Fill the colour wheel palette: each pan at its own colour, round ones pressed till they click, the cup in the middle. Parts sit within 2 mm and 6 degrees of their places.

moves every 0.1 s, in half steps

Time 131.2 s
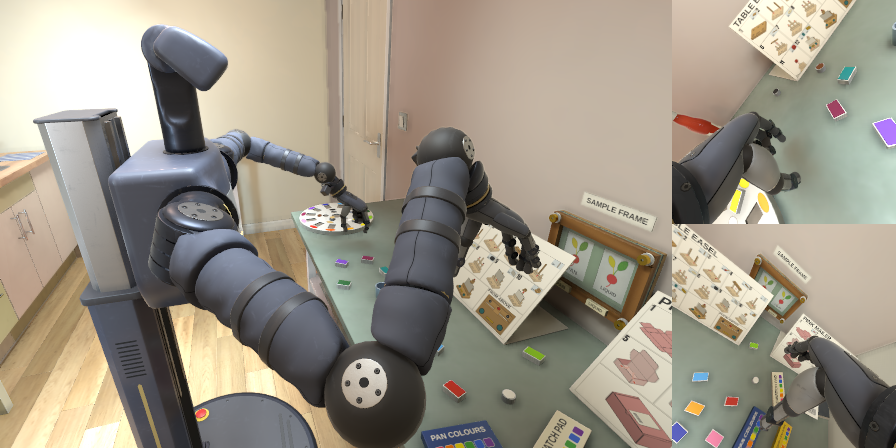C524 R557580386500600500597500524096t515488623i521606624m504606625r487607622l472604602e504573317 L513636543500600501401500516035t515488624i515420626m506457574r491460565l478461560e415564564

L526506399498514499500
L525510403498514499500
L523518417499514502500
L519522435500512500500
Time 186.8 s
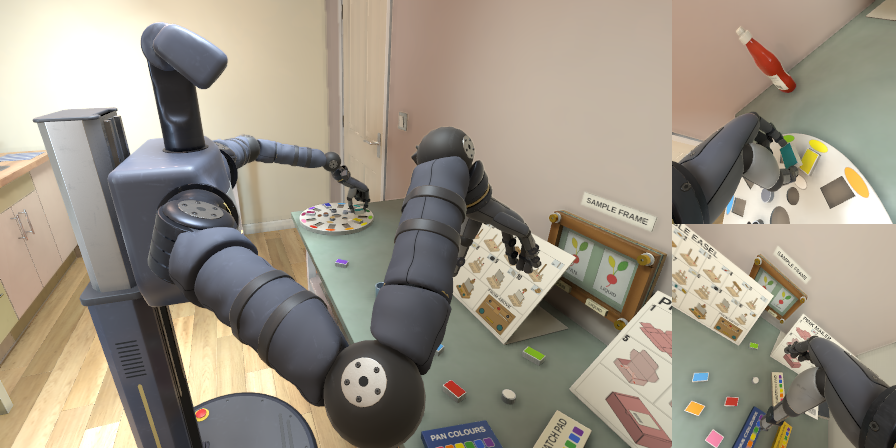C524 R557579386500600500597500524096t515488623i521606624m504606625r487607622l472604602e504573317 L518636592500600499405500469021t515479624i514430625m507455563r490458556l478458551e420568564

L486498588502462501500
L486498588500462500500
L484504587500462500500
L485510586502462501500e533504496
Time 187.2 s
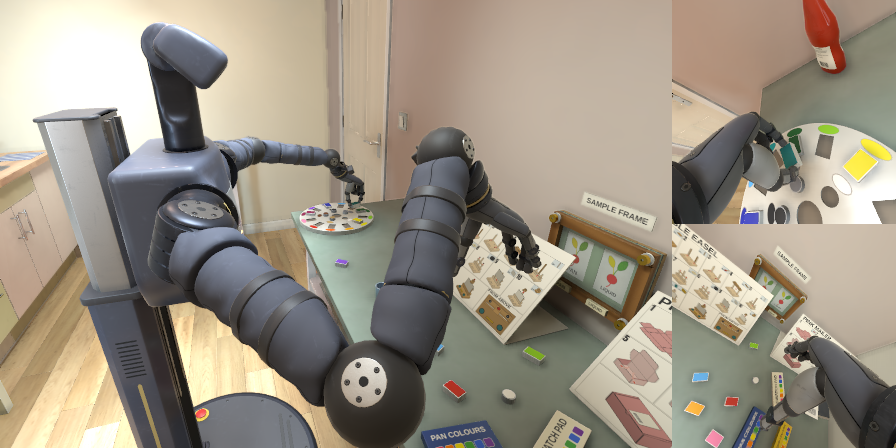C524 R557579386500600500597500524096t515488623i521606624m504606625r487607622l472604602e504573317 L515636611500600499418499443021t515479624i514430625m507455563r490458556l478458551e425570564

L489516574503462499500e535504495
L492520558503466499500
L492522537502476501500
L496520520502484501500
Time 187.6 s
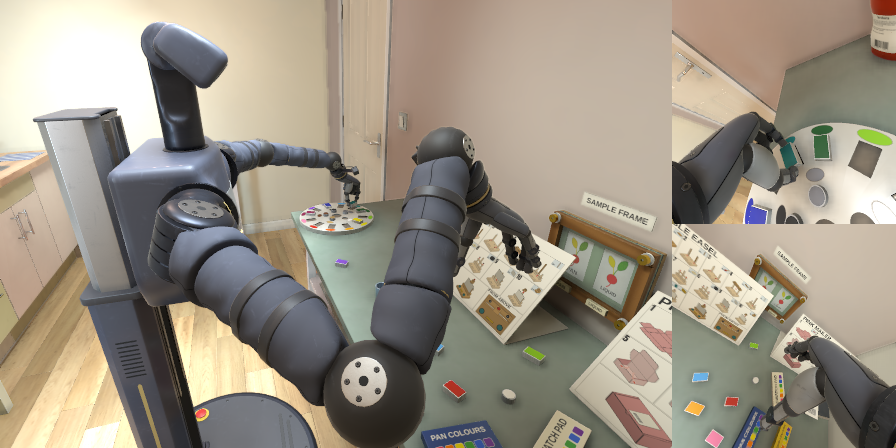C524 R557580386500600500597500524096t515488623i521606624m504606625r487607622l472604602e504573317 L513640625500600500434500425021t515479624i514430625m507455563r490458556l478458551e432572562

L499510508
L501502503500498500500
Lt500485497r500499500
hold
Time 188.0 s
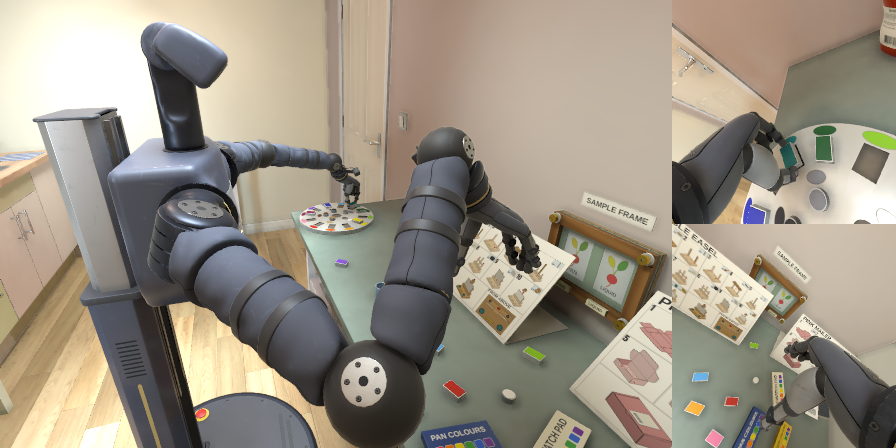C524 R557580386500600500597500524096t515488623i521606624m504606625r487607622l472604602e504573317 L513641625500600500436500423021t515479624i514430625m507455563r490457556l478458551e434572562

L500500500
L499504502
L499506502500502500500
L501510503
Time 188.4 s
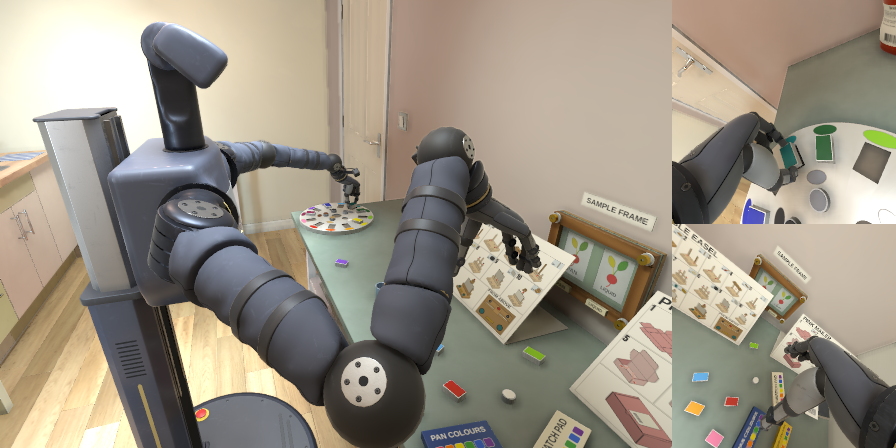C524 R557580386500600500597500524096t515488623i521606624m504606625r487607622l472604602e504573317 L513642626500600500435500424021t515479624i514430625m507455563r490457556l478458551e434573562

L500514500
L500512500
hold
hold
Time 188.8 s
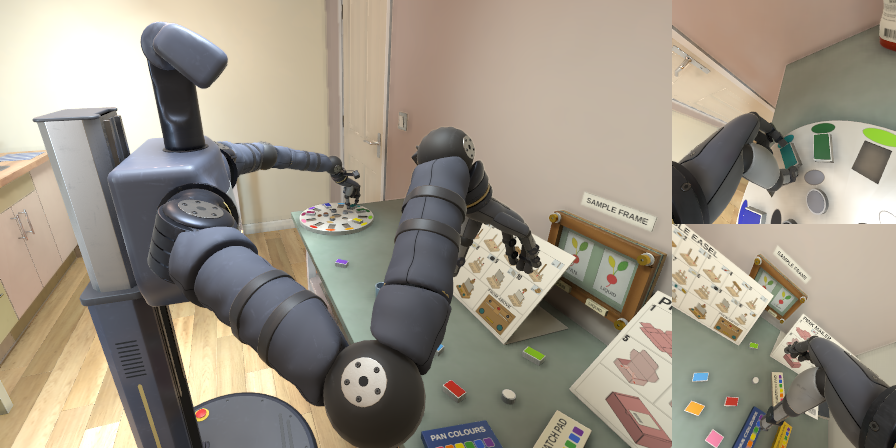C524 R557580386500600500597500524096t515488623i521606624m504606625r487607622l472604602e504573317 L513644626500600500435500424021t515479624i514431625m507455563r490457556l478458551e435574561

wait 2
Lt500493499i501507499
Lt500499500i500501500
Lt500501500i500499500
L500498500t500503500i500497500
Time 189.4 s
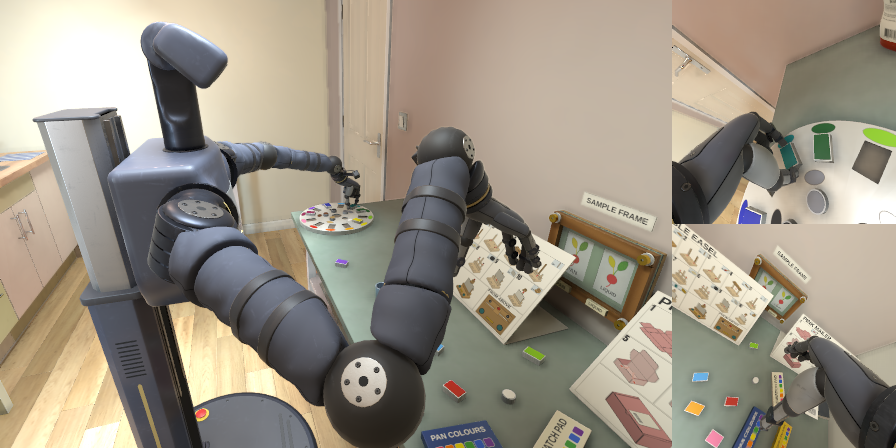C524 R557580386500600500597500524096t515488623i521606624m504606625r487607622l472604602e504573317 L513644626500600500435500424023t515480625i514429626m507455563r490457556l478458551e435574561

L499484496500504500500t500504500i500497500
L501470490500508500500t500507500i500492500m500501503r500501502l500501501
L505464470500514500500i500492500m500501507r500500504l501503503
L510470444500520500500t500503500m500502507r500501504l500501504
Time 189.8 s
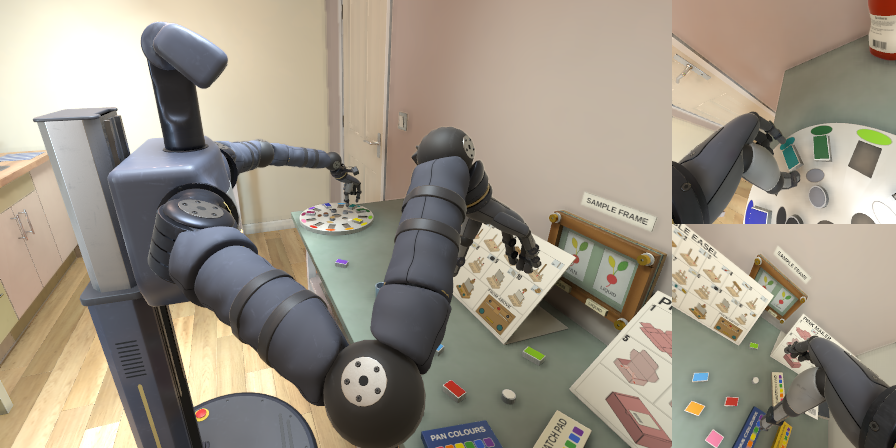C524 R557580386500600500597500524096t515488623i521606624m504606625r487607622l472604602e504573317 L513639623500600500431500428033t515487625i514421626m507456566r490458558l478459552e431571563

L514480418500522500500i501498500m500500506r500503504l500501503
L518488399500524500500m500500505r500502504l501501505
L522494387500524500500r500502503
L522498387498524499500r500500502l501500504
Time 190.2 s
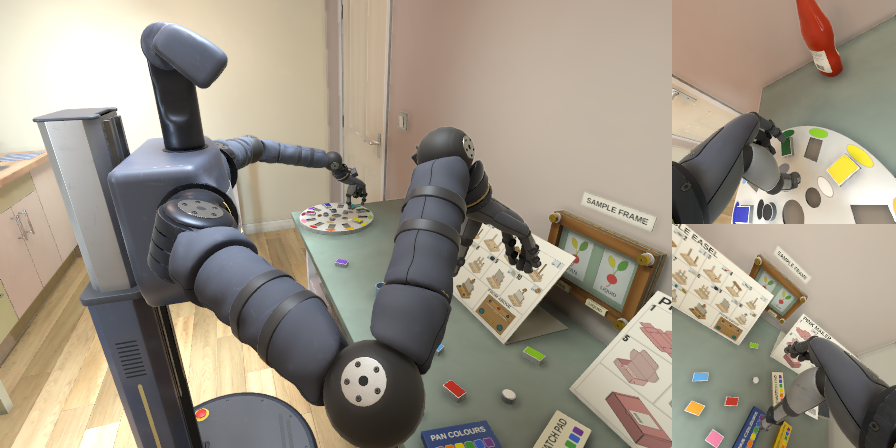C524 R557580386500600500597500524096t515488623i521606624m504606625r487607622l472604602e504573317 L516636606500600501421501439034t515487625i515419626m507457573r490460563l479461557e423569564

L520502387497524501500r500500502
L519502389497524501500l500500501e497494501
L521500389498524499500r500500502e504494501
L522498387500524500500
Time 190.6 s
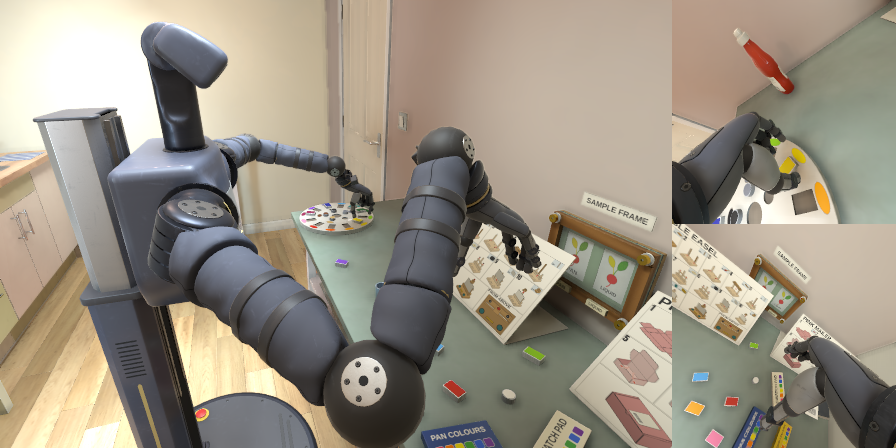C524 R557580386500600500597500524096t515488623i521606624m504606625r487607622l472604602e504573317 L521636579500600500410500456034t515487625i515419626m507457574r490460566l479461560e421567564

L520500387500524500500
L519500389498524499500
L521502389497524501500
L522500387499524502500
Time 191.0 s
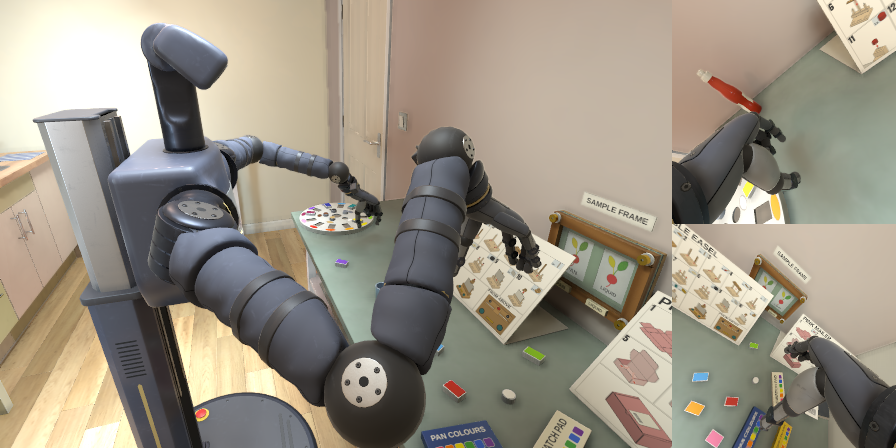C524 R557579386500600500597500524096t515488623i521606624m504606625r487607622l472604602e504573317 L525636554500600500404500472034t515487625i515419626m507457574r490460566l479461560e424569564

L522500387500524500500
L521500389500524500500e540510494
L519500389500524500500e549508491
L521500389500524500500e554510488
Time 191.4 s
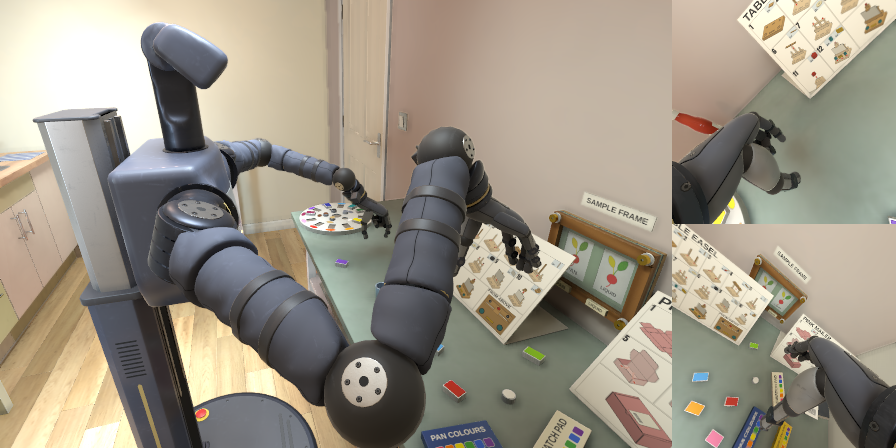C524 R557579386500600500597500524096t515488623i521606624m504606625r487607622l472604602e504573317 L529636530500600501401500490034t515487625i515419626m507457574r490460566l479461560e434571562

L521500389500524500500e557514485
L521500389498524499500e561516480
L519500389498524499500e562518476
L519500389500524500500e568514472
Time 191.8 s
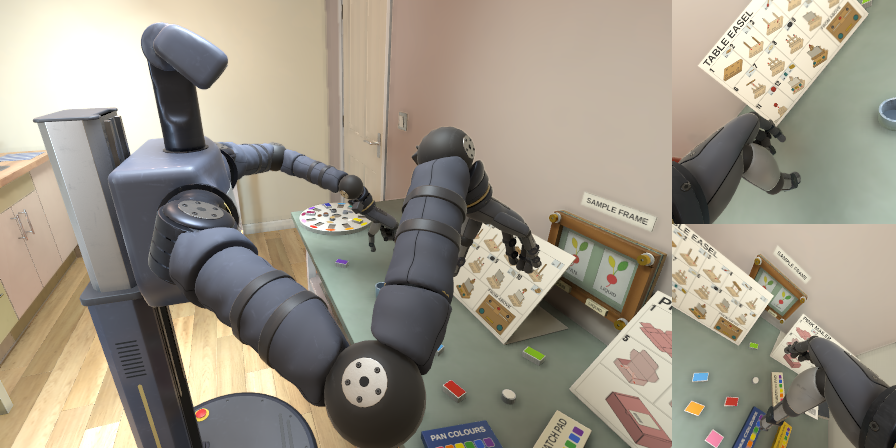C524 R557579386500600500597500524096t515488623i521606624m504606625r487607622l472604602e504573317 L533636506500600500400500508034t515487625i515419626m507457574r490460566l479461560e446575558

L519500389500524500500
L522500387500524500500
L521500389500524500500
L521500389500524500500
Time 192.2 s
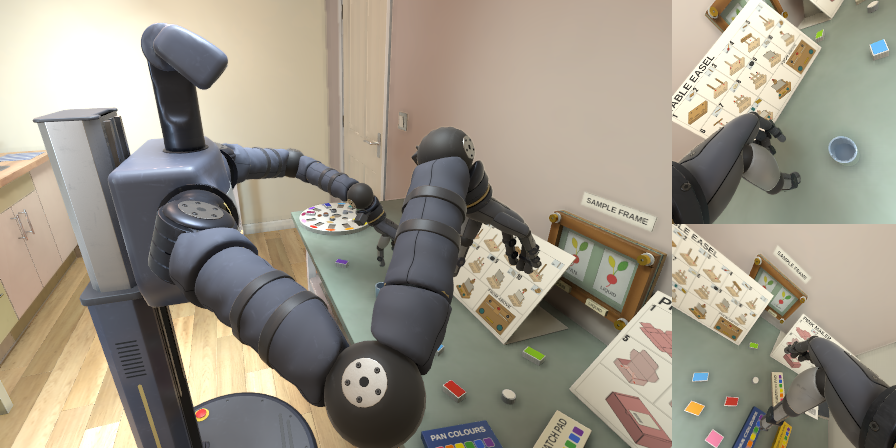C524 R557580386500600500597500524096t515488623i521606624m504606625r487607622l472604602e504573317 L537636485500600501403500523034t515487625i515419626m507457574r490460566l479461560e462578549

L519500389498524499500e570508445
L519500389498524499500e570504441
L521498389500524500500e567504435
L519498389500524500500e563508430
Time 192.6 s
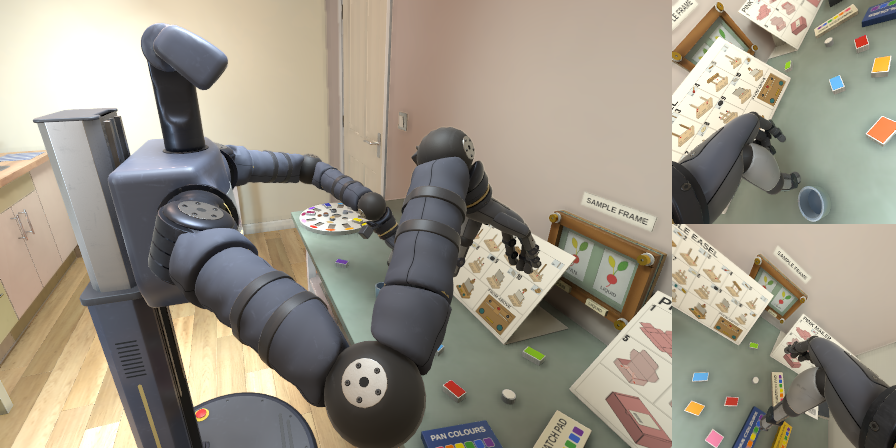C524 R557580386500600500597500524096t515488623i521606624m504606625r487607622l472604602e504573317 L541636461500600500409500540034t515487625i515419626m507457574r490460566l479461560e477580536

L519500389500524500500e557506426
L519502389500524500500e555504421
L521504389498524499500e550504415
L520508391499522497500e542508417
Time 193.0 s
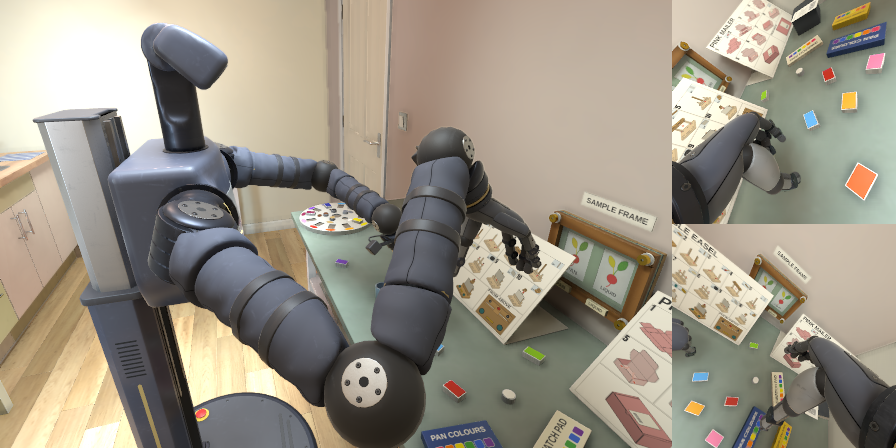C524 R557580386500600500597500524096t515488623i521606624m504606625r487607622l472604602e504573317 L545637437499600501417499556034t515487625i515419626m507457574r490460566l479461560e489581519

L517516407499522497500e533508423
L513522427500520500500
L509522452500516500500
L504520474498510499500
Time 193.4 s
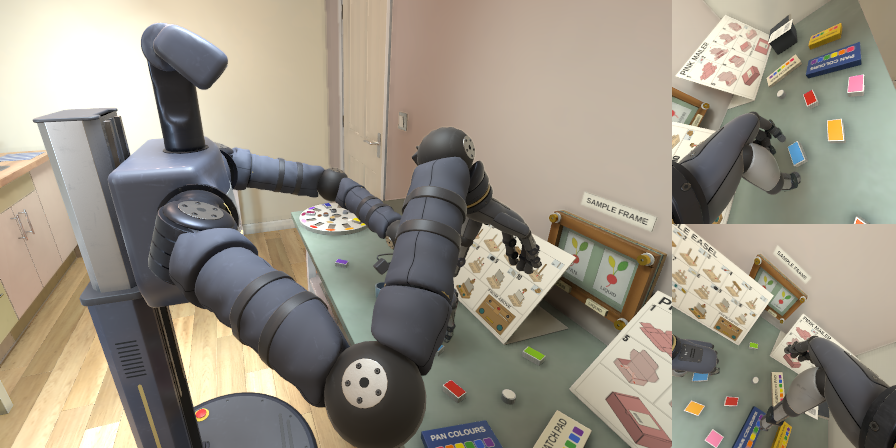C524 R557580385500600500597500524096t515488623i521606624m504606625r487607622l472604602e504573317 L549641417499600501428499569034t515487625i515419626m507457574r490460566l479461560e494583504

L505516491
L505512497
L504506501
L502502501
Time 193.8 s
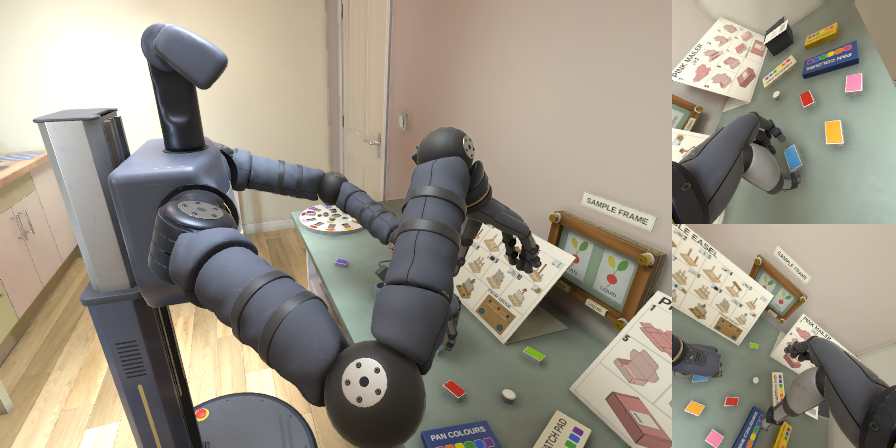C524 R557580386500600500597500524096t515488623i521606624m504606625r487607622l472604602e504573317 L549644416500600500429500571034t515487625i515419626m507457574r490460566l479461560e494584503

hold
hold
L499512502t500496500i500504500
L499524502t500495500i500505500
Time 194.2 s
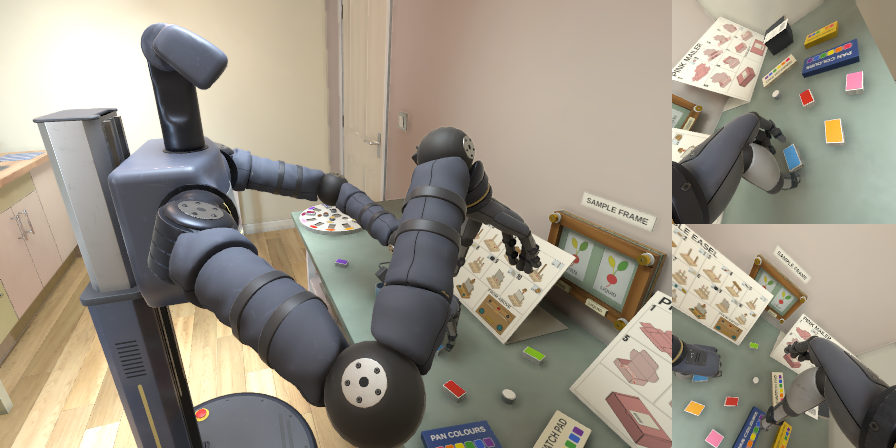C524 R557580386500600500597500524096t515488623i521606624m504606625r487607622l472604602e504573317 L550645416500600500429500571031t515485625i515422626m507457574r490460566l479461560e494585503

L500522500i500505500
L500510500t500496500i500506500
Lt500496500i500506500
Lt500496500i500506500
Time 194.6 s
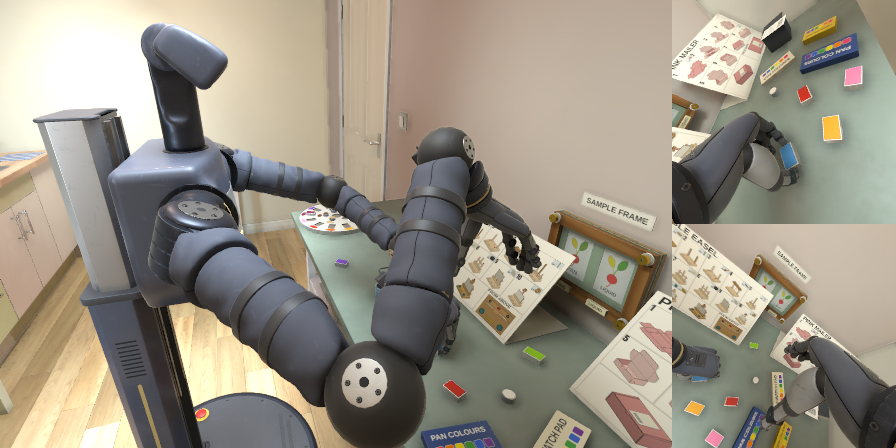C524 R557580386500600500597500524096t515488623i521606624m504606625r487607622l472604602e504573317 L550648416500600500429500571024t515481625i515428626m507457574r490460566l479461560e493587502

L500500500t500495500i500506500
Lt500497499i500504499
Lt501491498i501509498m500500499r500499498l500500498
L500498500t501486497i502514496m500500497r500500497
L499482504500496500500t501485497i502514496r500500497l501500497
L497466510500492500500t501484497i502515496m500500497r500500497
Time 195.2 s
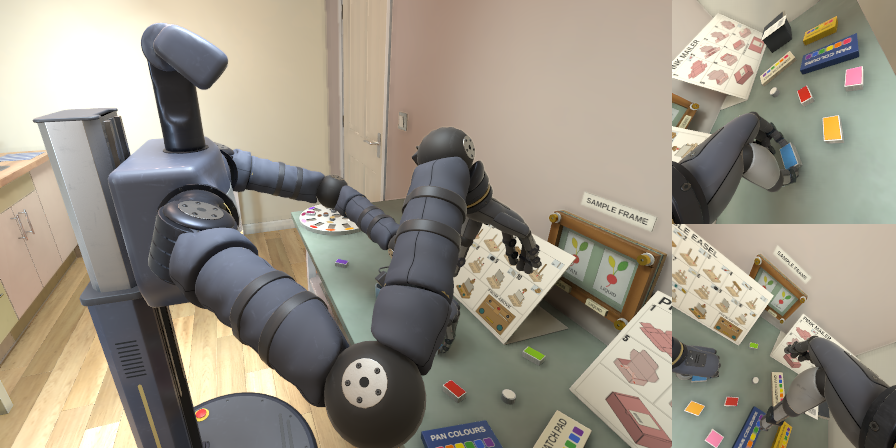C524 R557580386500600500597500524096t515488623i521606624m504606625r487607622l472604602e504573317 L550647416500600500429500570021t515479624i515431625m507457572r490460564l479461558e493586503

L493458529501484498500m500500497r500500497l501499497
L487458553500476500500m500500497r500500497
L481464580500472500500m500500497r500500497l500500498e480478569
L476472600500470500500m500500497r500500497l500500498
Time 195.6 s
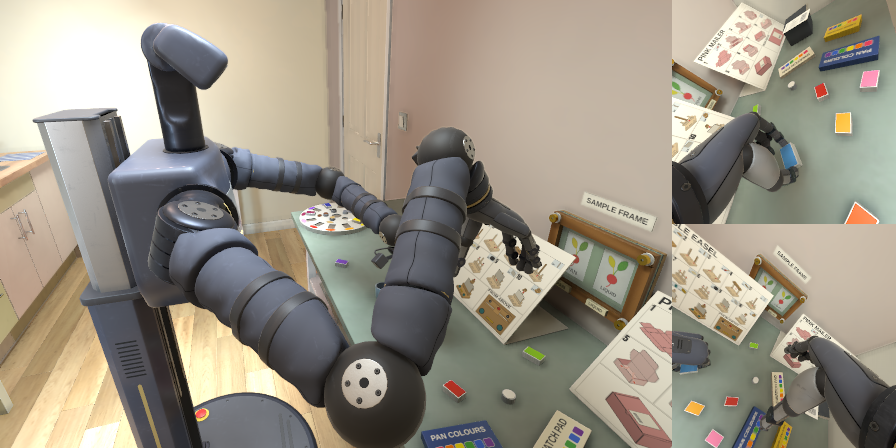C524 R557580385500600500597500524096t515488623i521606624m504606625r487607622l472604602e504573317 L548639424500600500420501560021t515479624i516431625m507457568r490460560l479460555e491582513

L473484609502470501500
L473492609501470503500m500500497r500499498l500499498
L474498607499470502500
L474502607500470500500e443494572
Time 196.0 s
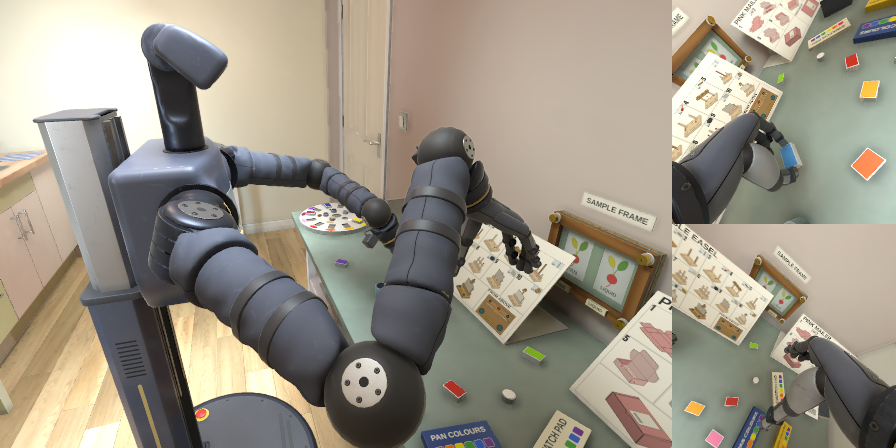C524 R557580386500600500597500524096t515488623i521606624m504606625r487607622l472604602e504573317 L543635447500600500408500540021t515479624i516431625m507456564r491460558l479460552e481582531

L473502609502470501500m500499499r499499499l500499499
L473500609502470501500
L473500609500470500500
L474500607499470502500r500498499
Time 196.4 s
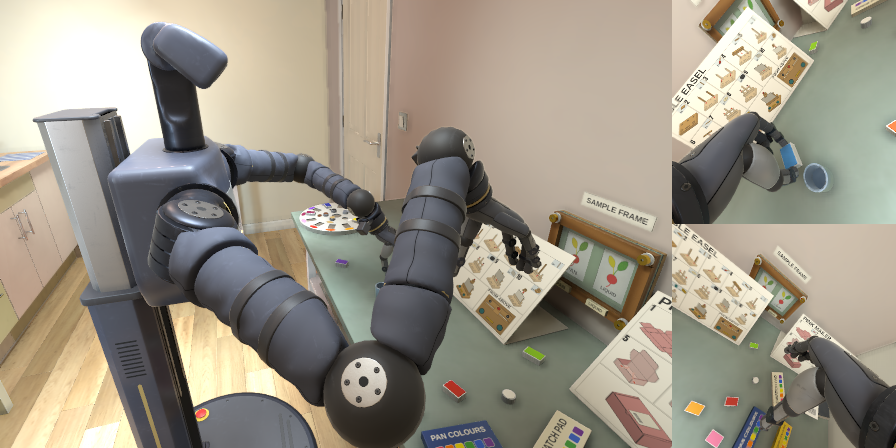C524 R557580386500600500597500524096t515488623i521606624m504606625r487607622l472604602e504573317 L536636474501600500401501516021t515479624i516431625m507456563r490459557l478458551e467580545

L474500607499470502500e433482550
L474498607500470500500
L474498607502470501500
L472500607502472501500
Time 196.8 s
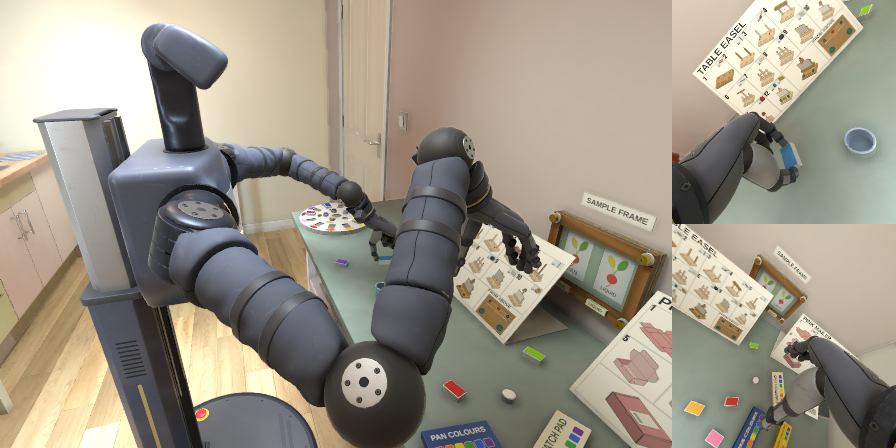C524 R557580386500600500597500524096t515488623i521606624m504606625r487607622l472604602e504573317 L531635497500600500400500493021t515479624i516431625m507456563r490457556l478458551e452577555

L473500609500472500500
L473502609500470500500
L474500607500470500500e439478520
L474500607500470500500e442476517
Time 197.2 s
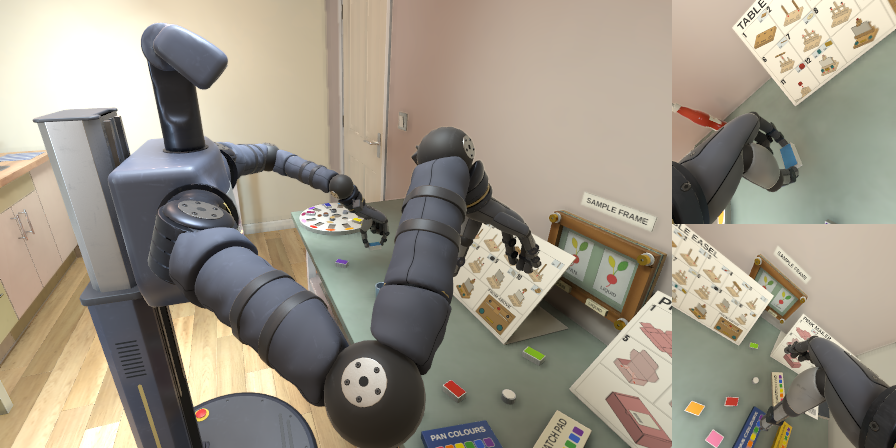C524 R557579386500600500597500524096t515488623i521606624m504606625r487607622l472604602e504573317 L526636520501600500404500472021t515479624i516431625m507456563r490457556l478458551e437574561

L474500607502470501500
L473500609501470503500
L476498608500470500500
L476498608500470500500
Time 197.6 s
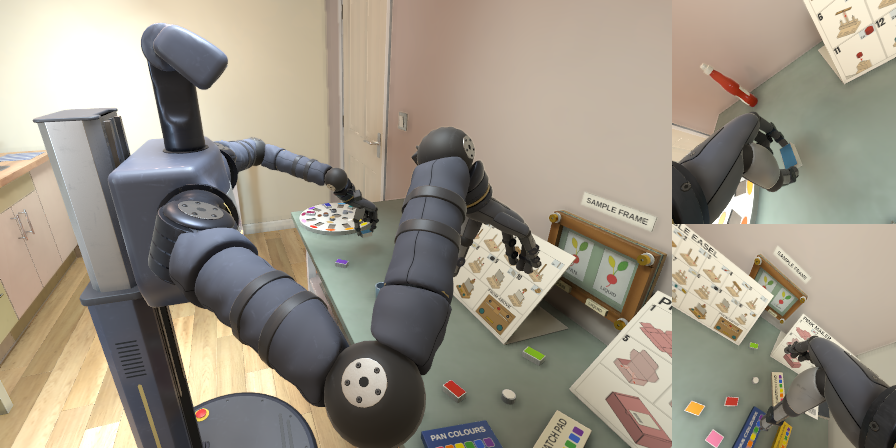C524 R557580386500600500597500524096t515488623i521606624m504606625r487607622l472604602e504573317 L520635544500600500413500451021t515479624i516431625m507456563r490457556l478458551e426570564

L472500607500470500500
L473500609502470501500
L473500609502470501500
L474500607500470500500
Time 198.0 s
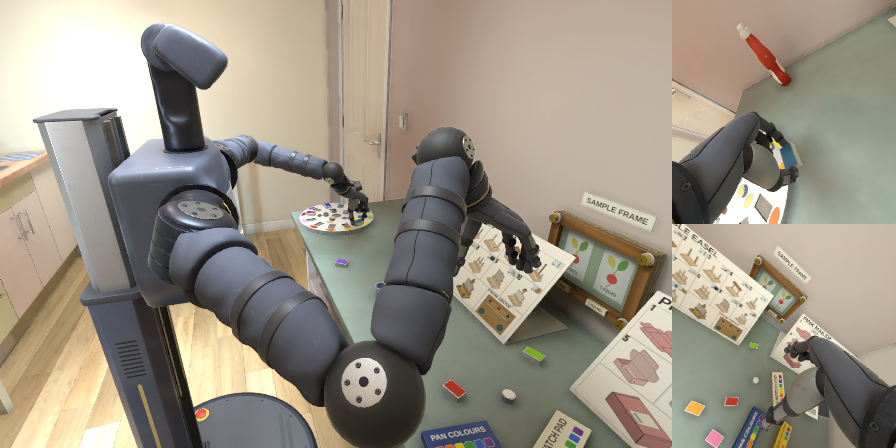C524 R557579386500600500597500524096t515488623i521606624m504606625r487607622l472604602e504573317 L515636567500600500426500433021t515479624i516431625m507456563r490457556l478458551e419568564

L474500607500470500500
L473498609500470500500
L474498607502470501500e502494501
L474500607503470499500e504494501
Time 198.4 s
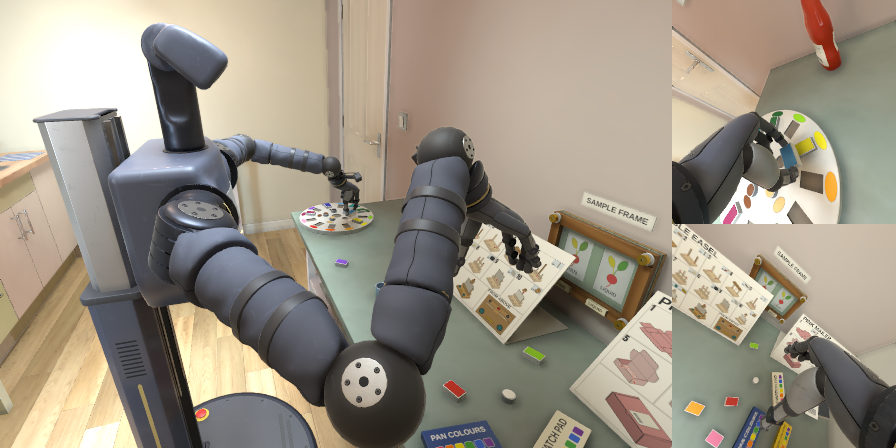C524 R557579386500600500597500524096t515488623i521606624m504606625r487607622l472604602e504573317 L509636591500600500443500418021t515479624i516431625m507456563r490457556l478458551e417567564

L474500607501470498500
L474500607500470500500
L476502608502470501500
L474508605502470501500
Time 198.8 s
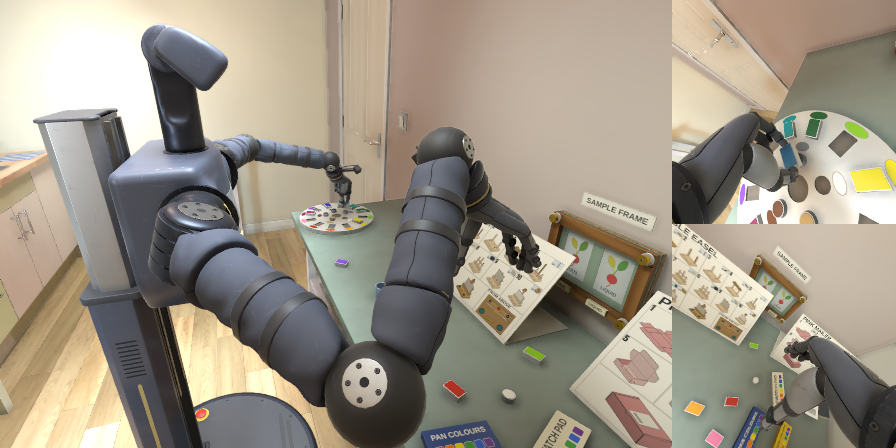C524 R557579386500600500597500524096t515488623i521606624m504606625r487607622l472604602e504573317 L504636614500600500462500407021t515479624i516431625m507456563r490457556l478458551e420568564

L477516589502470501500
L484522570500474500500
L489522547502480501500
L494520525502488501500
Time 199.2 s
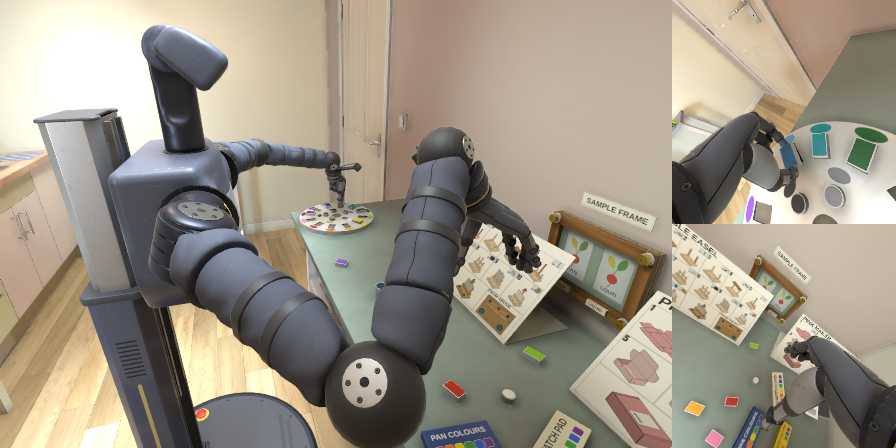C524 R557580386500600500597500524096t515488623i521606624m504606625r487607622l472604602e504573317 L500640630500600500481500402021t515479624i516431625m507456563r490457556l478458551e429572563

L497512510
hold
hold
hold
L499502502500498500500
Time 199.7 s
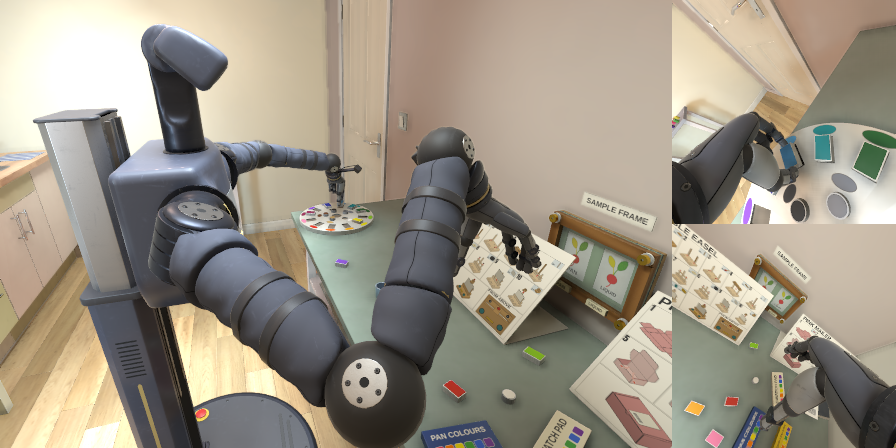C524 R557580386500600500597500524096t515488623i521606624m504606625r487607622l472604602e504573317 L500641631500600500482500402021t515479624i516431625m507456563r490457556l478458551e431573563

L501506504
L501510503
L502512501
L500508500
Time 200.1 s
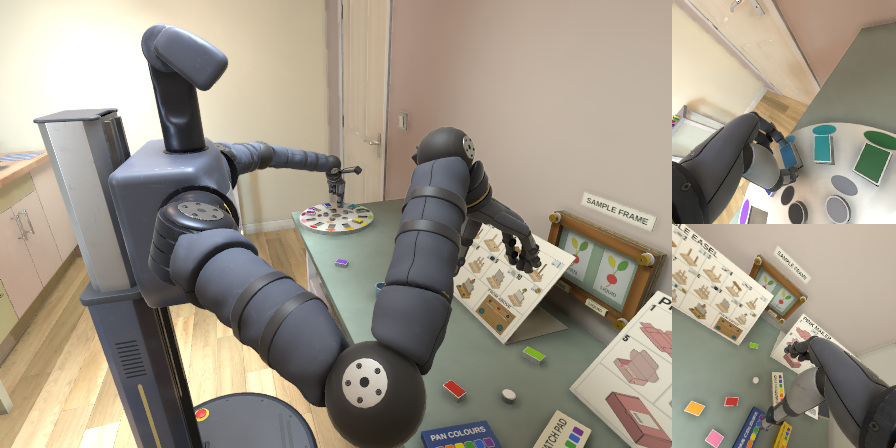C524 R557580386500600500597500524096t515488623i521606624m504606625r487607622l472604602e504573317 L500643632500600500483500401021t515479624i516431625m507456563r490457556l478458551e432574562

L500504500
hold
hold
hold
Lt501492499i500507499
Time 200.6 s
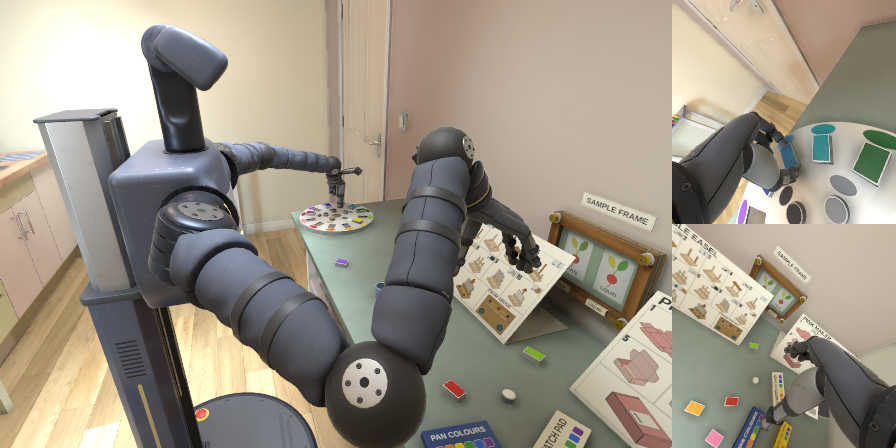C524 R557580386500600500597500524096t515488623i521606624m504606625r487607622l472604602e504573317 L500644632500600500483500401021t515479624i516431625m507456563r490457556l478458551e432574562

L498500499t500501500i500501500
Lt500502500i500499500
L500498500t500503500i501498500
L501484496t500503500i500496500
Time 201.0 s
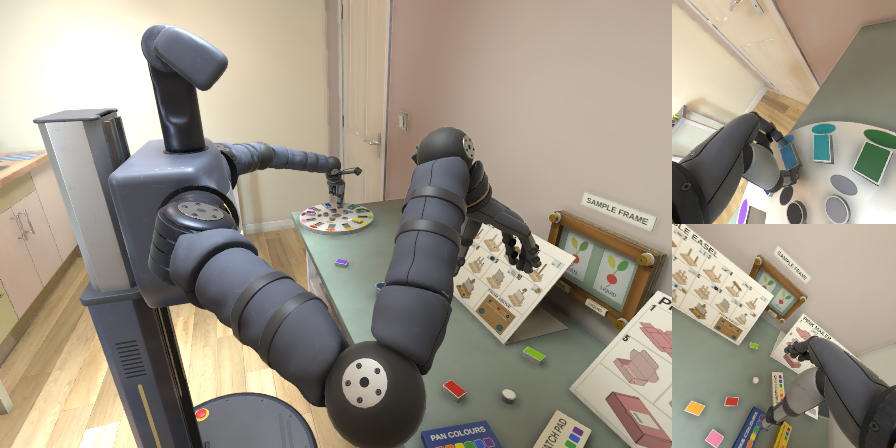C524 R557580386500600500597500524096t515488623i521606624m504606625r487607622l472604602e504573317 L500644632500600500483500401025t515482625i515429626m507456563r490457556l478458551e432574562

L501468490500502500500t500503500i500495500m500501503r500501502l500501501
L499464470500504500500t500501500i500495500m500500506r500503503l501503503
L500470448501504498500i500497500m500501507r500502506l500502505
L501480420500504500500t500499500m499500506r500501504l500501503e452476506
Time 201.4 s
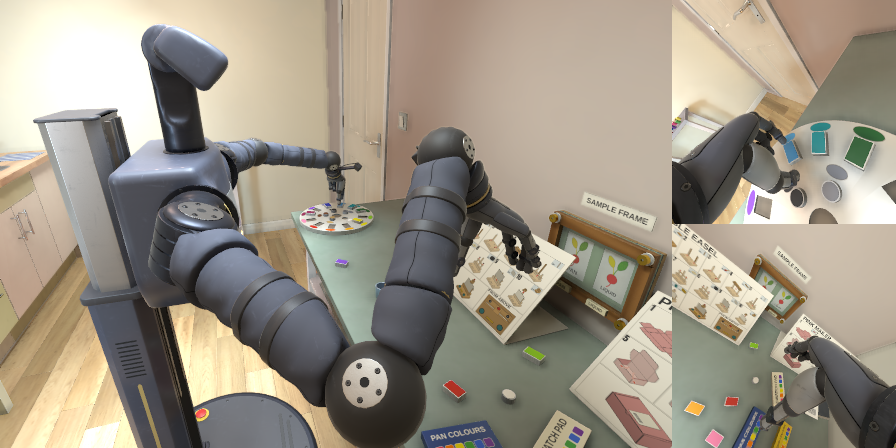C524 R557580386500600500597500524096t515488623i521606624m504606625r487607622l472604602e504573317 L500638626500600501481501402029t515484625i515424626m507456569r490460560l479461554e425571564

L500488401500506500500m499500505l500500502e456478505
L501496393498506499500r500500502l501500502
L500500391498506499500m500500502
L502500391497506501500r500500502l501500502
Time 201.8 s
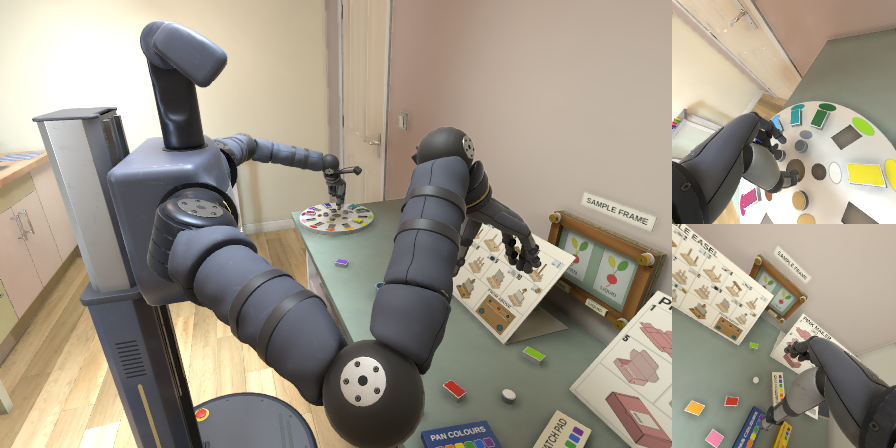C524 R557580386500600500597500524096t515488623i521606624m504606625r487607622l472604602e504573317 L500636604501600501477501403029t515483625i515423626m506456574r490460563l479461557e417567564

L502502391497506501500r500500502l500500502
L502502391499506502500r500500502
L502502391499506502500r500500502l500500502
L502500391498506499500
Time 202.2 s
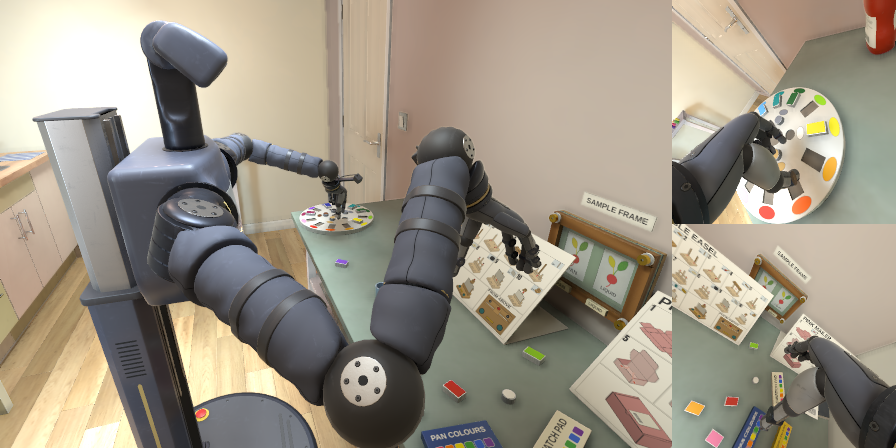C524 R557580386500600500597500524096t515488623i521606624m504606625r487607622l472604602e504573317 L500636580500600501473501404029t515483625i515423626m506456574r490460565l478461559e415567564

L502500391498506499500
L502500391499506502500e527508500
L502502391499506502500e534510500
L503500394e540516498
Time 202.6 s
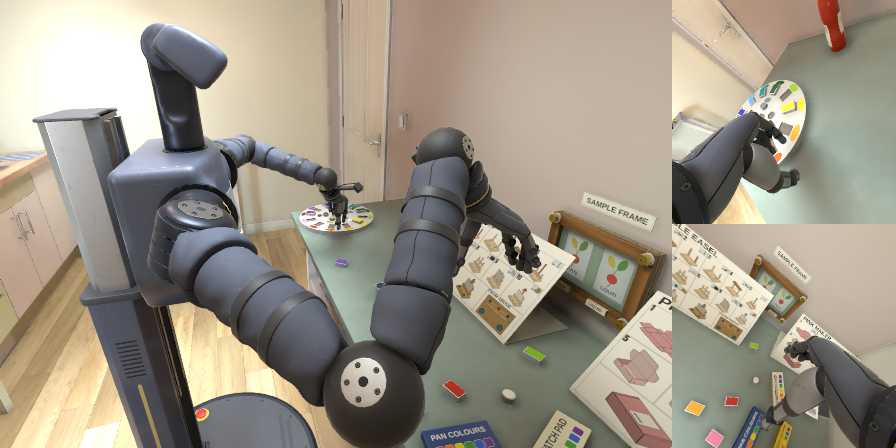C524 R557580386500600500597500524096t515488623i521606624m504606625r487607622l472604602e504573317 L500636560500600501470501405029t515483625i515423626m506456574r490460566l479461560e419569564

L502500391498504499500e547516496
L502500391498506499500
L501502393499506502500
L501506393499506502500
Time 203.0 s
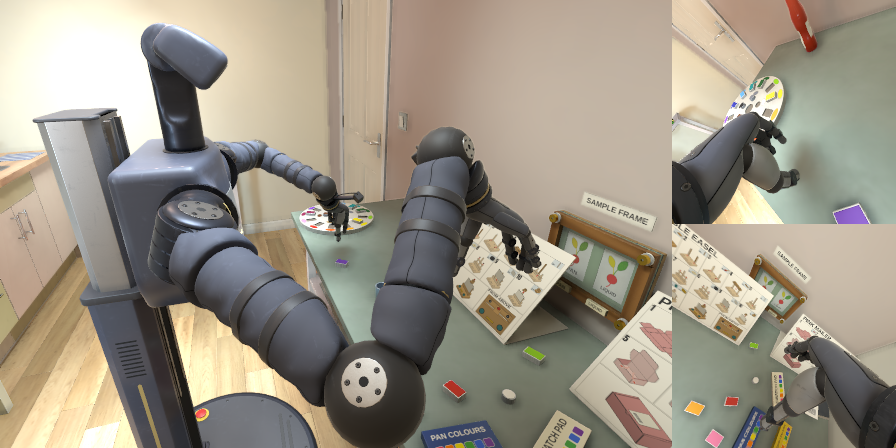C524 R557579386500600500597500524096t515488623i521606624m504606625r487607622l472604602e504573317 L500636534500600500466501406029t515483625i515423626m506456574r490460566l479461560e431573562

L502510396500506500500
L500518408500506500500
L501524427499506502500
L500524454e538520481
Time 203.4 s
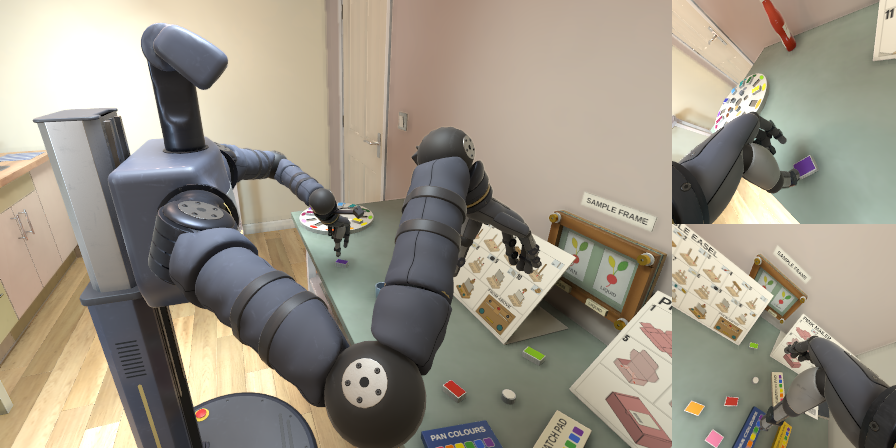C524 R557580386500600500597500524096t515488623i521606624m504606625r487607622l472604602e504573317 L500640514500600501462501408029t515483625i515423626m506456574r490460566l479461560e445582557

L500520475
L499516491
L497514501
hold
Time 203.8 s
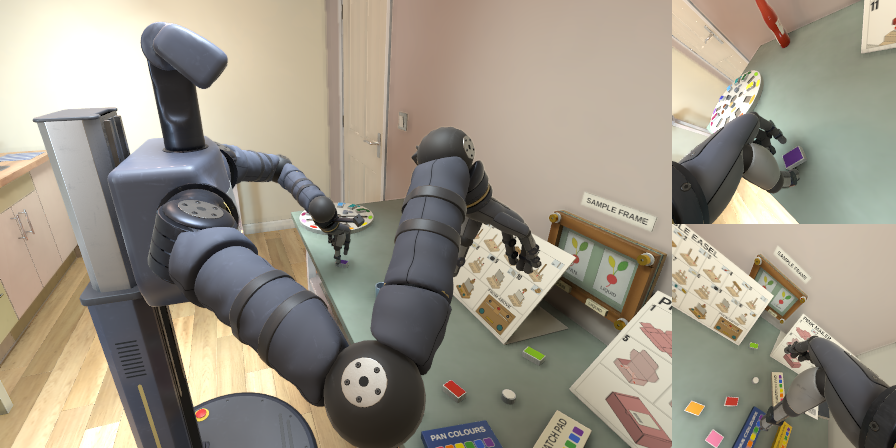C524 R557580386500600500597500524096t515488623i521606624m504606625r487607622l472604602e504573317 L499643511500600500461500408029t515483625i515423626m506456574r490460566l479461560e448584555

hold
hold
L500514500500502500500t500495500i499504500
L499526502i499505500
